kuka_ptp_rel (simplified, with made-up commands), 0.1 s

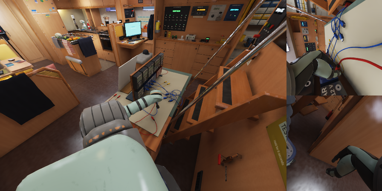R joints -27 31 -25 74 12 1 12, 132 -339 610, 0 -1 -100, 99 17 0, 13, tips 13 22 105, 13 57 105, 6 37 62. L joints -1 38 7 101 17 -89 36, 375 576 921, -23 63 -75, -94 -34 0, 2, tips 12 -29 105, 13 -50 106, 6 -37 54. Torso joints 352. Base. Head 62 42. Camera 46 75 1488, 33 66 -68, 88 -47 -3

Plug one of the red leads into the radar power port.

L: PTP_REL {A1 2.04, A2 -1.06, A3 0.53, A4 -2.30, A5 -1.55, A6 -1.98, A7 1.90}
L: GRIP(0.0)
L: SET_thumb({thumb_x 0.2, thumb_y -1.4, thumb_z -1.0})
L: SET_index({index_x 0.2, index_y 1.8, index_z -0.9})
